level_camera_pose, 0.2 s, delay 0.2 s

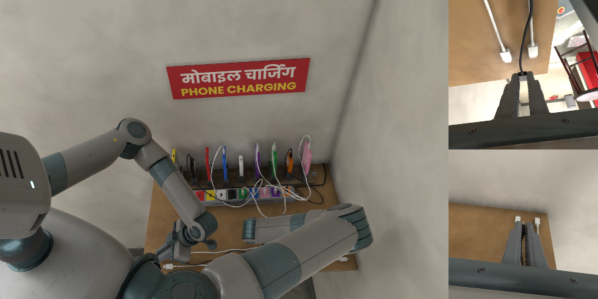R 271 1063 476, 90 44 1, 0 2 -100, 8. L -281 1066 450, -65 76 -1, 2 0 -100, 15. Base. Camera 1962, -4 76 65, 100 6 0
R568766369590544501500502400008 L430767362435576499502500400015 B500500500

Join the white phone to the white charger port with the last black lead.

R555747384575566506497512401000 L446755368458591501502503400000
